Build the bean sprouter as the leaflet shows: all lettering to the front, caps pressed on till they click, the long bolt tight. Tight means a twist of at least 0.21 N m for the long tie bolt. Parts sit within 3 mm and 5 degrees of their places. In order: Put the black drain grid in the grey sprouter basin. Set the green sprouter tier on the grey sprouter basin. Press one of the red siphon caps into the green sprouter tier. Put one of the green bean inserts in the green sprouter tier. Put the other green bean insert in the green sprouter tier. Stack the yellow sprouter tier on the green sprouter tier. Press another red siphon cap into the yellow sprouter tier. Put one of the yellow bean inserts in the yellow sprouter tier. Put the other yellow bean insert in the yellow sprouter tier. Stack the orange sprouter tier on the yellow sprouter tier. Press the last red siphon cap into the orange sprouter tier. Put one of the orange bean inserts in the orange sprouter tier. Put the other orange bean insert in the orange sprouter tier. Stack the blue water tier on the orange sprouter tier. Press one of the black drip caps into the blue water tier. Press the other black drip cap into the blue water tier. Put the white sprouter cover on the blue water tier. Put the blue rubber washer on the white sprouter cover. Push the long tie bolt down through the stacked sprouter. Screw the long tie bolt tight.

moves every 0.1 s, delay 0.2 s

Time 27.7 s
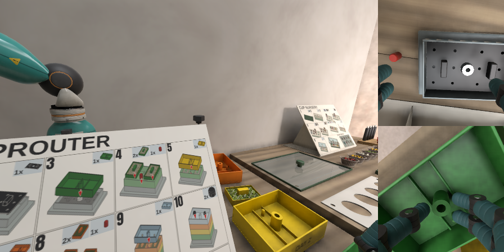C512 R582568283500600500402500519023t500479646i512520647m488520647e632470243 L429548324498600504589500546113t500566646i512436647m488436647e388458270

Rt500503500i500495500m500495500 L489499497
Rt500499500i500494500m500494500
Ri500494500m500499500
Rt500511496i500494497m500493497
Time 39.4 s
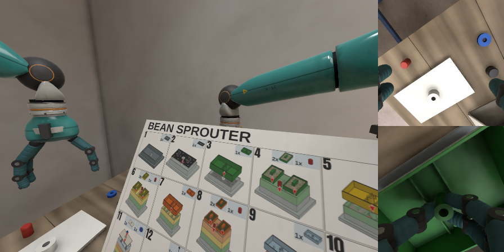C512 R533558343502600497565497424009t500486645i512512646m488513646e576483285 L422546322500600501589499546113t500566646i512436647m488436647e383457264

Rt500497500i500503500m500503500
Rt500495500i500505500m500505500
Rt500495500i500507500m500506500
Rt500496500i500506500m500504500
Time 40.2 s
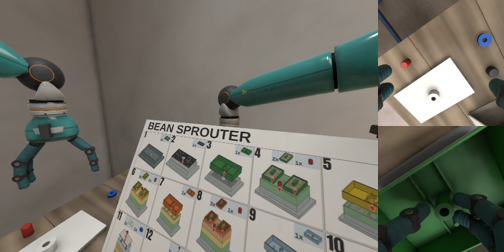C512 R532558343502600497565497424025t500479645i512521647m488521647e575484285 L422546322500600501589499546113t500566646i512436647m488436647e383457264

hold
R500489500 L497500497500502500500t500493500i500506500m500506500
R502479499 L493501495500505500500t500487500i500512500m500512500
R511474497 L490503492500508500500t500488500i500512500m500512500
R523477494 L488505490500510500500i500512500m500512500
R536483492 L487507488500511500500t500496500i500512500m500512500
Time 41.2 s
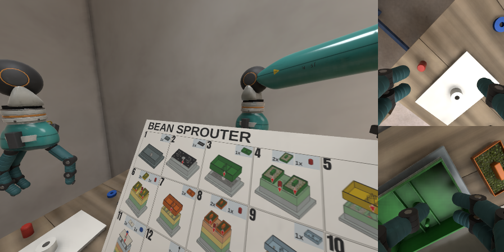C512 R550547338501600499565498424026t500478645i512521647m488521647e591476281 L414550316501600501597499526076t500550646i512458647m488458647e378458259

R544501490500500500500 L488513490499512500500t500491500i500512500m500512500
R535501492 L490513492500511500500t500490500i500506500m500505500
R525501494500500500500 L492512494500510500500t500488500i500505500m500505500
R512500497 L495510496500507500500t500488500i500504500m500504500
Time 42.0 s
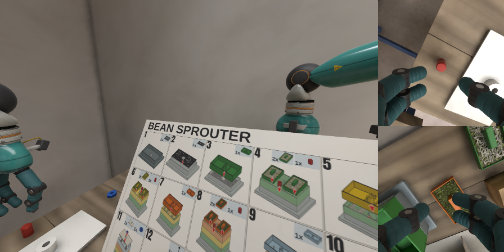C512 R574547333501600500565499424026t500478645i512521647m488521647e611474269 L407559310501600500600499498037t500529646i512476647m488476647e374461254

Lt500500501i500496501m500497501
L500501500t500500501
L500506501i500496501m500496501
L500513501
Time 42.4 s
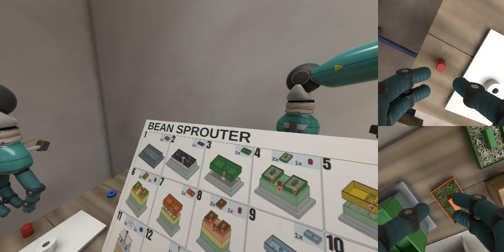C512 R574547333501600500565499424026t500478645i512521647m488521647e611474269 L407559310501600500600499497027t500523645i512479646m488480646e374461254

L500516500
L500516499t500496500i500504500m500504500
L500516500500500501500t500495500i500505500m500505500
L500517500t500495500i500505500m500505500e505505508
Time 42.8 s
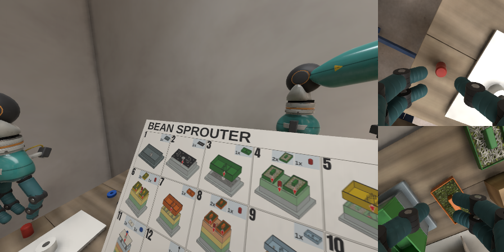C512 R574547333501600500565499424026t500478645i512521647m488521647e611474269 L407564310501600500600499497030t500524646i512477647m488477647e375463255

L500515500500500500500t500495500i500505500m500505500
L500511500t500495500i500505500m500505500
L500507500t500495500i500505500m500505500
Lt500495500i500505500m500505500
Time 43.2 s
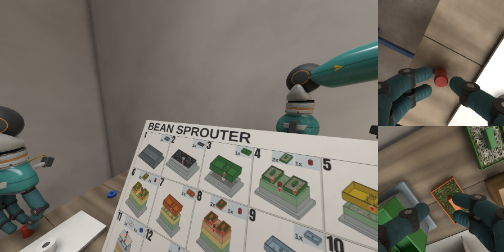C512 R574547333501600500565499424026t500478645i512521647m488521647e611474269 L407571310500600500600500497018t500518646i512483647m488483647e376466258

Lt500498500i500502500m500502500
Lt500496499i500503499m500503499
Lt500493497i500505498m500505498
Lt500491496i500507497m500507497
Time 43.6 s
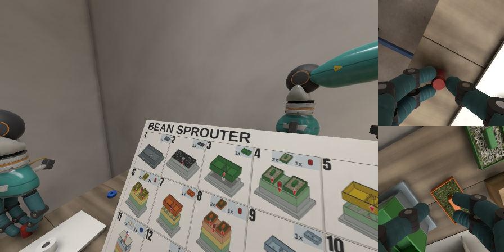C512 R574547333501600500565499424026t500478645i512521647m488521647e611474269 L407572310500600500600500497010t500514646i512487647m488487647e377467259

hold
Lt500492497i500507498m500507498
hold
hold
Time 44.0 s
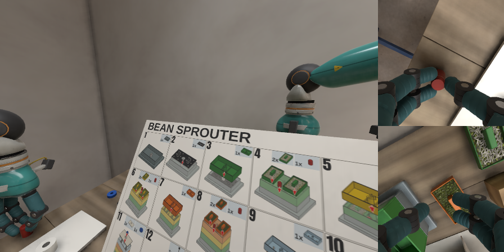C512 R574547333501600500565499424026t500478645i512521647m488521647e611474269 L407572310500600500600500497007t500512645i512488646m488488646e377467259

L503490503500501500500
L508479508500502500500
L517474518500504500500
L525475527500505501500
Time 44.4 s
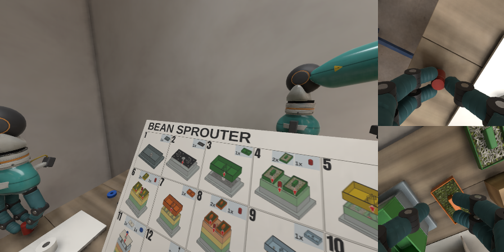C512 R574547333501600500565499424026t500478645i512521647m488521647e611474269 L408569311500600500600500496007t500512645i512488646m488488646e377466259

L532478534500506501500
L535481535500506500500
L538483534500506500500
L540485533500506501500e533499529
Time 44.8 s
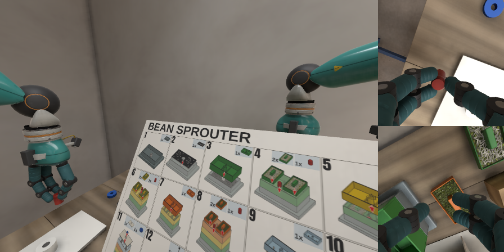C512 R574547333501600500565499424026t500478645i512521647m488521647e611474269 L419559323500600500599500488007t500512645i512488646m488488646e382464265

L542487531500506501500e536499528
L544488528500506500500
L546488525501506500500
L547490522501506501500
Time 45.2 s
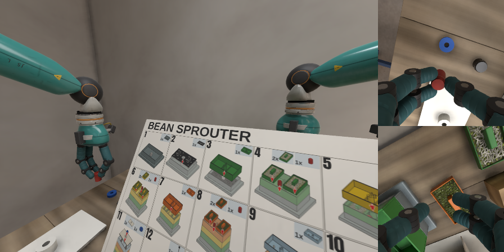C512 R574547333501600500565499424026t500478645i512521647m488521647e611474269 L436553336499600500598501479007t500512645i512488646m488488646e396464278

L548491519501506501500
L550490516501506500500
L552491512500507500500
L552492509500506500500
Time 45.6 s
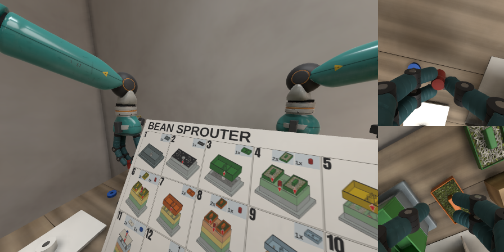C512 R574547333501600500565499424026t500478645i512521647m488521647e611474269 L454549344498600501596502472007t500512645i512488646m488488646e413466287

L553493505501506501500
L553494501501506501500
L553495497500506500500
L553495494500506500500
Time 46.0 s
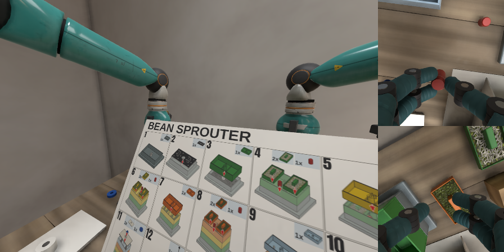C512 R574547333501600500565499424026t500478645i512521647m488521647e611474269 L480545348497600501592503462007t500512645i512488646m488488646e431468292

L552495491501506500500
L552496487501506500500e541499495
L551498484501506500500e540500494
L550499482501506500500e540502492
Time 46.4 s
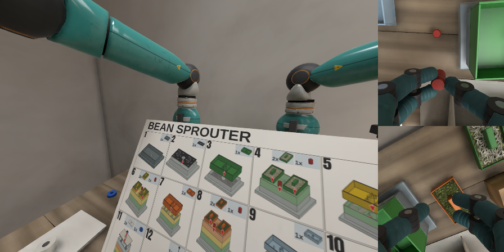C512 R574547333501600500565499424026t500478645i512521647m488521647e611474269 L502543345498600502589503454007t500512645i512488646m488488646e449469292

L546502480500506501500e537505491
L542501480500506500500
L533505483500505500500
L523505490
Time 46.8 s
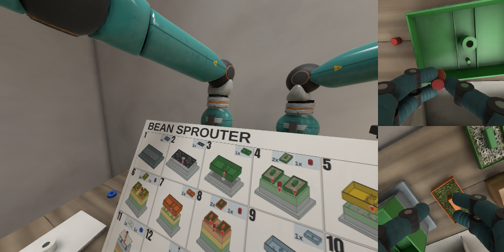C512 R574547333501600500565499424026t500478645i512521647m488521647e611474269 L523542337497600503584504446007t500512645i512488646m488488646e467470289

L512504495500501500500
hold
hold
hold
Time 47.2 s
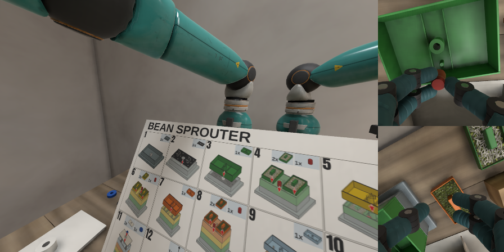C512 R574547333501600500565499424026t500478645i512521647m488521647e611474269 L532544333497600502582504443007t500512645i512488646m488488646e476473285

L500504500
L501508500
L501510500
L500510501
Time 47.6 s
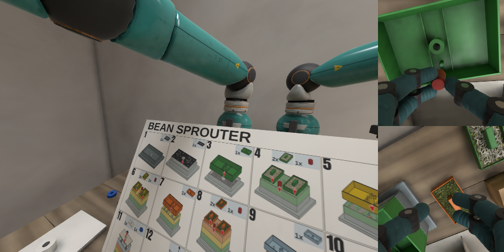C512 R574547333501600500565499424026t500478645i512521647m488521647e611474269 L532545333497600502582504443007t500512645i512488646m488488646e476473285

L500515500
L500519500
L500517500500501500500
L500513501
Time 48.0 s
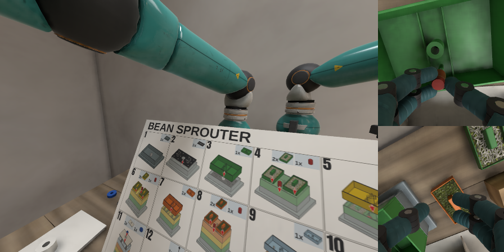C512 R574547333501600500565499424026t500478645i512521647m488521647e611474269 L532551333497600502582504443007t500512645i512488646m488488646e477476285

L500511500
L500510499
L500505500
hold
